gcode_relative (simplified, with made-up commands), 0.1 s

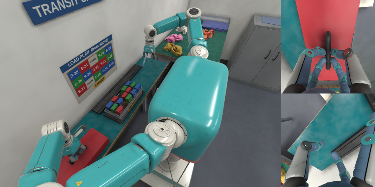R 375 -353 159, 1 0 -100, 100 -1 1, 26, tips 0 -19 124, 96 0 108, 0 20 123, -96 0 109. L 388 402 83, 0 0 -100, -75 -66 0, 15, tips 0 14 123, 14 0 122, 0 -14 122, -14 0 122. Base. Camera -2 472 744, 33 -60 -73, -88 -47 -2

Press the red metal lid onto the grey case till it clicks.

T1 G91 G1 X0.0 Y0.0 Z0.0 A0.0 B0.0 C0.0 S26.1
T2 G91 G1 X-0.1 Y0.2 Z3.6 A0.0 B0.0 C0.0 S0.0
T2 M100 (thumb) 0.0 -3.4 -3.8
T2 M100 (index) -4.0 0.0 -5.5
T2 M100 (middle) 0.0 3.6 -5.5
T2 M100 (ring) 3.6 0.0 -5.1
